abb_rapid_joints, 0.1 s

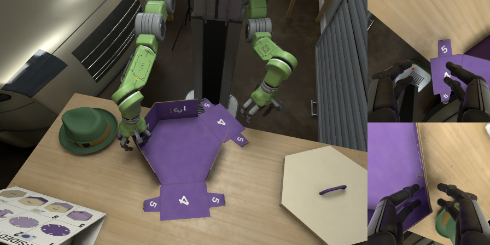R joints -6 48 28 14 141 102 -159, 711 -161 113, 11 -12 -99, 68 -72 16, 36, tips 18 -26 147, 18 26 146, -18 26 146, -18 -26 146. L joints 17 -28 76 63 138 136 -113, 461 274 106, 10 -12 -99, 66 -74 16, 68, tips 18 42 147, 18 -42 147, -18 -42 147, -18 42 146. Torso joints 749. Base. Camera 1042 181 868, -52 -20 -83, -27 96 -6
T_ROB_R: MoveAbsJ [-6.2,47.8,28.4,14.3,141.0,101.9,-158.5], vmax, fine, tool0;
T_ROB_R: g_MoveTo 35.9;
T_ROB_R: Set_thumb [18.1,-26.3,146.6];
T_ROB_R: Set_index [18.4,25.6,146.4];
T_ROB_R: Set_middle [-18.4,26.3,146.3];
T_ROB_R: Set_ring [-18.4,-25.6,145.9];
T_ROB_L: MoveAbsJ [16.8,-28.1,75.9,63.0,137.6,136.4,-113.5], vmax, fine, tool0;
T_ROB_L: g_MoveTo 67.7;
T_ROB_L: Set_thumb [18.1,42.0,146.7];
T_ROB_L: Set_index [18.4,-41.8,146.6];
T_ROB_L: Set_middle [-18.4,-41.8,146.8];
T_ROB_L: Set_ring [-18.4,41.8,146.4];
Set_torso [749.2];
Set_base [0.0,0.0,0.0];

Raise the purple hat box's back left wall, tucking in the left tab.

T_ROB_R: MoveAbsJ [-6.8,43.6,38.1,14.6,137.6,109.7,-159.7], vmax, fine, tool0;
T_ROB_R: g_MoveTo 37.2;
T_ROB_R: Set_thumb [18.1,-26.4,146.6];
T_ROB_R: Set_index [18.4,26.5,146.3];
T_ROB_R: Set_middle [-18.4,26.0,146.5];
T_ROB_R: Set_ring [-18.4,-26.8,146.0];
T_ROB_L: MoveAbsJ [12.7,-32.1,68.3,73.0,145.3,127.9,-100.2], vmax, fine, tool0;
T_ROB_L: g_MoveTo 68.3;
T_ROB_L: Set_thumb [18.1,42.2,146.7];
T_ROB_L: Set_index [18.4,-41.6,146.7];
T_ROB_L: Set_middle [-18.4,-42.1,146.8];
T_ROB_L: Set_ring [-18.4,41.3,146.8];
Set_base [0.0,0.2,0.0];
